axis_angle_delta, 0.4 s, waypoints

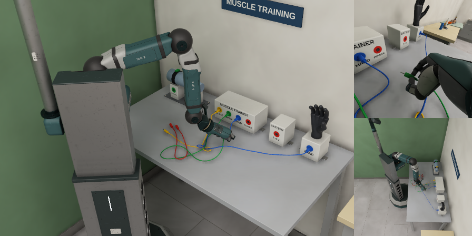R 169 -514 55, 47 -19 -86, -46 -89 -5, 0, tips 18 35 106, 19 57 108, 6 43 66. Base. Camera -1363 -349 1228, 83 3 -56, 0 -100 -6

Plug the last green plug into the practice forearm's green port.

position: 7.1 5.9 0.4; rotation: 0.56 -0.80 -0.20 11.0; gripper: 0.0; thumb: 0.1 0.3 -0.1; index: 0.0 -0.5 -0.3; middle: 0.0 0.1 -0.3
base: 0.0 0.0 0.0
